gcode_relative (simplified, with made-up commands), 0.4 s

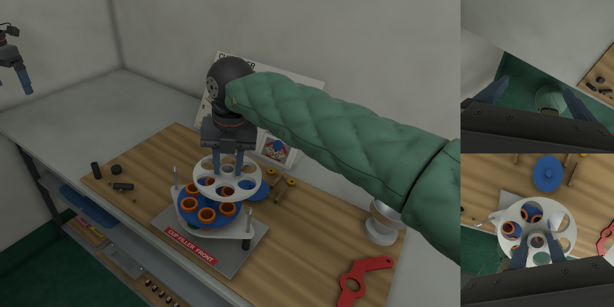R 636 -298 212, 1 -1 -100, 27 -96 1, 37. L 714 405 238, 0 0 -100, 0 -100 0, 110. Base. Camera 167 -450 647, 75 24 -62, 33 -94 4

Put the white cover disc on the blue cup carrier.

T1 G91 G1 X-16.3 Y29.8 Z-34.8 A0.0 B0.0 C0.0 S30.6
T2 G91 G1 X0.0 Y0.4 Z-0.2
